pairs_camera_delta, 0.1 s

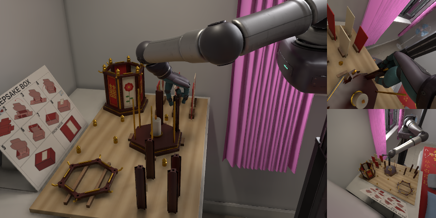R 53 -29 1142, 1 88 48, 95 -16 27, 20, tips 15 22 125, 15 71 125, 6 43 69, -10 41 60, -22 39 57. Base. Camera 696, 0 -88 -48

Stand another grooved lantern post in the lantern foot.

position x=+0 y=-6 z=-4 grip=-1 thumb thumb_x=+0 thumb_y=+0 thumb_z=+0 index index_x=+0 index_y=+0 index_z=+0 middle middle_x=+0 middle_y=+0 middle_z=+2 ring ring_x=+0 ring_y=-1 ring_z=+5 little little_x=+1 little_y=+0 little_z=+2 | base forward=+0 left=+0 turn_left=+0.0
